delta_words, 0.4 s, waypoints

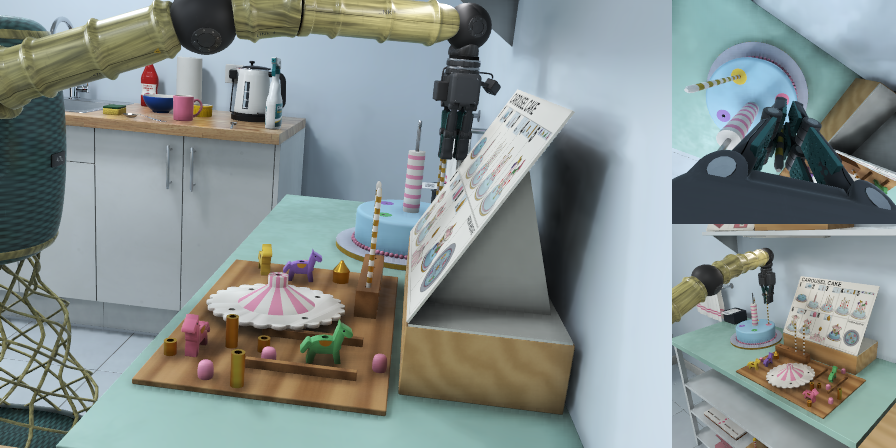R 242 181 1329, 0 100 0, 11 0 -99, 7. Base. Camera 1244, 2 25 97, 100 -8 0

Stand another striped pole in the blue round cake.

R down 40 near 1 close 7 B500500500
